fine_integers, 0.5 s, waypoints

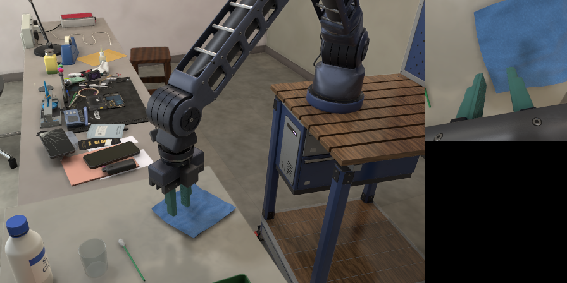R 805 444 908, -1 0 -100, -83 -56 1, 29. Camera 899 1084 1459, -21 -83 -52, -97 24 2
80478,44382,90796,27688,-14704,-44,2925

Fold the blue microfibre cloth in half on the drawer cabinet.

82334,43823,85964,27707,-14861,-45,2925
